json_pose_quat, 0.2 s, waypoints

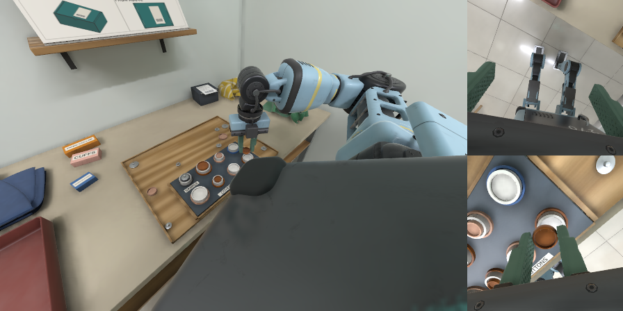R 340 -428 76, 1 1 -100, -77 -64 -1, 28. L 344 122 320, 0 0 -100, 0 -100 0, 110. Base. Head -59 45. Camera 179 -70 434, 36 -61 -71, -86 -51 0
{"right": {"position": [0.340, -0.428, 0.076], "rotation": [0.005, -0.906, 0.423, -0.004], "gripper": 0.028}, "left": {"position": [0.344, 0.122, 0.320], "rotation": [0.001, 1.000, 0.000, 0.000], "gripper": 0.110}, "base": [0.000, 0.000, 0.000], "head": [-1.038, 0.790]}

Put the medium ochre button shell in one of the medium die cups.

{"right": {"position": [0.332, -0.429, 0.068], "rotation": [0.004, -0.899, 0.437, -0.004], "gripper": 0.025}, "left": {"position": [0.345, 0.122, 0.320]}, "head": [-1.039, 0.788]}
